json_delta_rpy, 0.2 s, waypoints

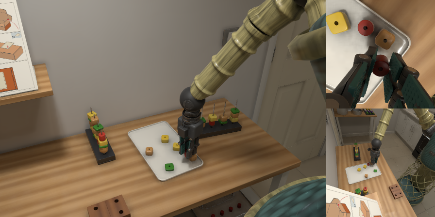R 691 -243 76, 1 0 -100, -96 -26 -1, 22. Base. Camera 30 260 814, 72 -42 -55, -50 -86 1

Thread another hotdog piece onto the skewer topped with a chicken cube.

{"arm": {"position": {"x": 12.2, "y": -32.1, "z": 35.7}, "rotation": {"roll": 0.3, "pitch": 0.4, "yaw": -4.0}, "grip": 0.19}}
